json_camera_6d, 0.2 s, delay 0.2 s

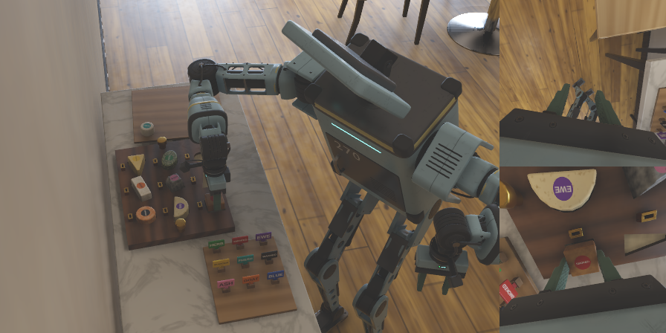R -104 99 1942, -2 73 68, -24 -66 71, 51. L 437 288 1548, -1 73 68, -99 -12 11, 48. Base. Camera 1441, 1 -73 -68
{"right": {"position": [-0.104, 0.099, 1.942], "rotation": [-0.971, 0.149, -0.186, -0.238, -0.664, 0.709], "gripper": 0.051}, "left": {"position": [0.437, 0.288, 1.548], "rotation": [-0.162, 0.669, -0.726, -0.987, -0.116, 0.114], "gripper": 0.048}, "base": [0.000, 0.000, 0.000]}

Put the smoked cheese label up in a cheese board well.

{"right": {"position": [-0.104, 0.106, 1.949], "rotation": [-0.971, 0.149, -0.186, -0.237, -0.664, 0.709], "gripper": 0.041}, "left": {"position": [0.437, 0.288, 1.548], "rotation": [-0.162, 0.669, -0.726, -0.987, -0.116, 0.114], "gripper": 0.048}, "base": [0.000, 0.000, 0.000]}
